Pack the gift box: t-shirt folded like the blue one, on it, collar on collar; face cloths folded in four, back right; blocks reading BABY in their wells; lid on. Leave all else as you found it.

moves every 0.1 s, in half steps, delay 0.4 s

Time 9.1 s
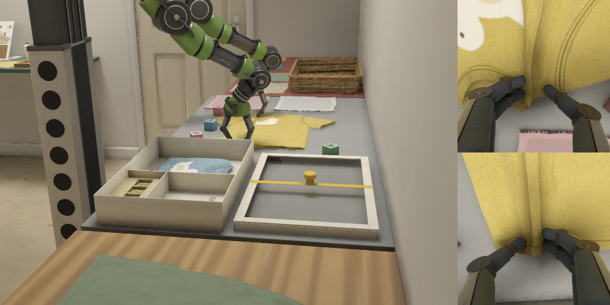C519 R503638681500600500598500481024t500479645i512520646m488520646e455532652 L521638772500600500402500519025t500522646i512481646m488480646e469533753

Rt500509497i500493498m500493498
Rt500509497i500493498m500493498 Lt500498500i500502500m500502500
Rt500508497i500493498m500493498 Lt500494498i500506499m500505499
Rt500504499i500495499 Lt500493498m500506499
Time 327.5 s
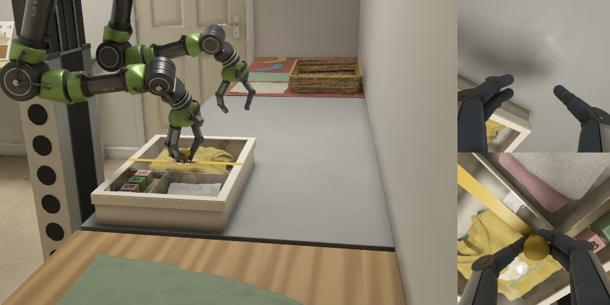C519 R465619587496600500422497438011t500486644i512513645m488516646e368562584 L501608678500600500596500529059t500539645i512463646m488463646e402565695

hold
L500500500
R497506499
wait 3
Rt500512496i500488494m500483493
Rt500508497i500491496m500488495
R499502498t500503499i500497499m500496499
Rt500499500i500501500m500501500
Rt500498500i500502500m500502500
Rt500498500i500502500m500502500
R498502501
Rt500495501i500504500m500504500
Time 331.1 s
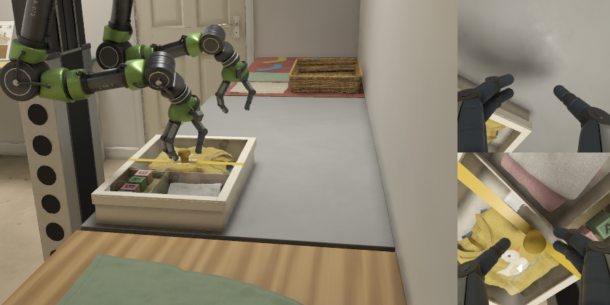C519 R465614587496600500422497438063t500457646i512537646m488537646e368562584 L502608678500600500596500529059t500539645i512463646m488463646e402565695

R539464408499506498500t500496500i500504500m500504500 L518484525t500504500i500496500m500496500
R543466397500508500500t500496500i500504500m500504500 L521482528t500504500i500496500m500496500
R543466392500508500500t500495500i500505500m500505500 L521482528t500504500i500496500m500496500
R544466390500508500500i500504500 L521480528t500503500i500496500m500496500
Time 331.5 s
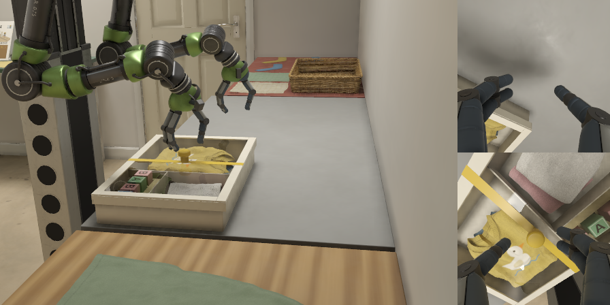C519 R468607585499600500422500438069t500456646i512542646m488543647e370563585 L502608678500600500596500529062t500540645i512461646m488461646e403565695

R544466390498508501500t500495500i500505500m500505500 L520480528t500504500i500495500m500495500
R542468389498508501500i500504500 L522480529
R527474380498510501500t500495500i500506500m500505500 L521480532500496500500t500505500i500495500m500495500
R511482370500514500500m500504500 L524480533500490500500
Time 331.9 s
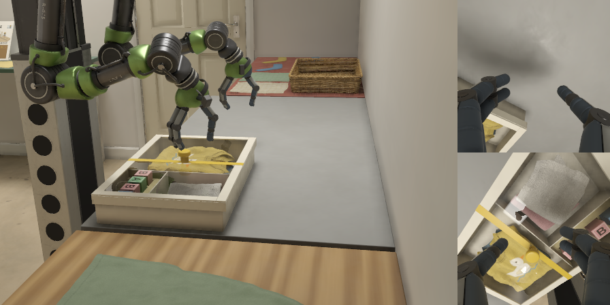C519 R474602570500600501419500441078t500452646i512547646m488547647e381566589 L505606682500600500596500529071t500545645i512457646m488457646e405566693

R497488363500516500500t500495500i500506500m500506500 L524480533500486500500t500506500i500494500m500494500
R491490359497516499500t500496500 L524480533500484500500t500503500i500497500m500497500
R488492358497516499500t500494500i500505500m500505500 L525478535502486499500t500506500i500494500m500494500
R488492358498516501500i500504500m500504500 L523478536502484499500t500504500i500497500m500497500
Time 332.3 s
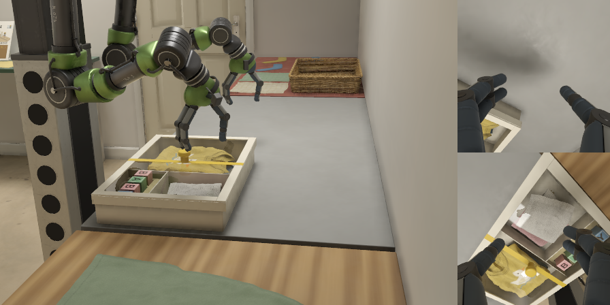C519 R481597553500600501417500445088t500447646i512552647m488552647e396569585 L508603687500600500596500529080t500549645i512452646m488452646e408567690

R488492356498518501500t500495500i500505500m500505500 L525480535502484499500t500507500i500494500m500494500
R488492356498518501500t500496500i500504500m500505500 L525480535500484500500t500503500i500496500m500497500
R488492358498518501500t500495500i500505500m500505500 L525480535500484500500t500506500i500493500m500493500
R489492364500516500500m500504500 L524480533500486500500
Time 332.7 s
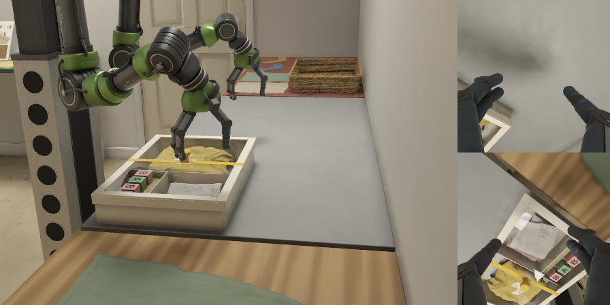C519 R481595534500600501413500451098t500442646i512557647m488557647e406569578 L512600691500600500594500535089t500554645i512447646m488447646e413568689

R492492400 L516486526500490500500
hold
R496496477
hold
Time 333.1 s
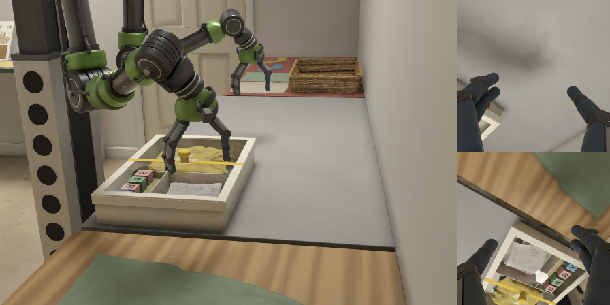C519 R479594509500600501408500460112t500435646i512563647m488564647e414567567 L516597697500600500590500544103t500561646i512440647m488441646e419569688

hold
hold
hold
hold
